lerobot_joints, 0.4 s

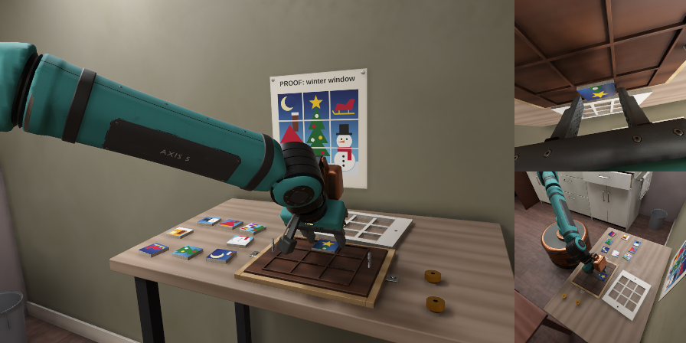R joints 42 21 92 41 38 -63, 787 -539 35, 67 -7 -74, 10 99 0, 53. Camera 93 -699 326, 90 39 -20, 39 -92 -6
{"j1.pos": 42.2, "j2.pos": 20.9, "j3.pos": 92.3, "j4.pos": 40.5, "j5.pos": 37.7, "j6.pos": -62.5, "grip.pos": 48}

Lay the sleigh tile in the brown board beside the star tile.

{"j1.pos": 42.1, "j2.pos": 18.1, "j3.pos": 92.4, "j4.pos": 43.2, "j5.pos": 43.7, "j6.pos": -68.8, "grip.pos": 48}
